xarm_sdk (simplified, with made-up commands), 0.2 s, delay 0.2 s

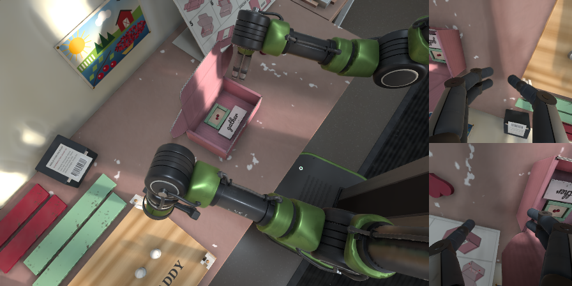R 535 -158 103, 9 1 -100, -20 98 0, 90, tips 0 -54 145, 12 53 146, -12 53 147. L 519 293 139, 12 -22 -97, 9 97 -21, 24, tips 0 21 145, 12 -20 146, -12 -20 147. Base. Camera 358 321 826, 18 -27 -95, -89 -46 -3
right.set_servo_cartesian([534.8, -158.1, 103.1, -179.7, 5.1, -168.7])
right.set_gripper_position(605)
right.move_thumb(0.0, -53.9, 145.3)
right.move_index(11.5, 53.1, 146.4)
right.move_middle(-11.5, 52.7, 146.7)
left.set_servo_cartesian([518.9, 292.7, 139.3, -167.8, 8.0, 176.5])
left.set_gripper_position(165)
left.move_thumb(0.0, 21.5, 145.5)
left.move_index(11.5, -20.2, 146.3)
left.move_middle(-11.5, -20.0, 146.5)
base.move(0.0, 0.0, 0.0)

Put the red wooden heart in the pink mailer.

right.set_servo_cartesian([517.3, -287.0, 60.1, -180.1, 0.9, -164.4])
right.set_gripper_position(606)
right.move_thumb(0.0, -54.6, 145.2)
right.move_index(11.5, 52.7, 146.4)
left.set_servo_cartesian([519.0, 292.8, 139.3, -167.8, 8.0, 176.5])
left.move_thumb(0.0, 22.1, 145.4)
left.move_index(11.5, -20.1, 146.4)
left.move_middle(-11.5, -19.9, 146.6)
base.move(0.0, 0.2, 0.0)
